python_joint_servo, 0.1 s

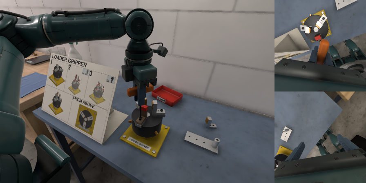R joints 131 50 -110 123 118 -88 107, 346 -186 216, 0 -1 -100, -63 -77 0, 110. L joints 125 54 -106 115 114 -93 25, 385 222 222, 0 -1 -100, -55 -84 1, 18. Torso joints 380. Base. Head 33 33. Camera 104 48 468, 70 45 -55, 54 -84 0
right.servo_j([2.282, 0.877, -1.913, 2.151, 2.052, -1.532, 1.871])
right.gripper.move(0.110)
left.servo_j([2.176, 0.951, -1.841, 2.009, 1.984, -1.626, 0.443])
left.gripper.move(0.018)
torso.move(0.380)
base.move(0.000, 0.000, 0.000)
head.move(0.573, 0.583)

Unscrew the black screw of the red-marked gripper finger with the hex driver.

right.servo_j([2.282, 0.876, -1.913, 2.149, 2.053, -1.533, 1.870])
left.servo_j([2.223, 0.946, -1.901, 2.014, 2.002, -1.592, 0.974])
left.gripper.move(0.000)
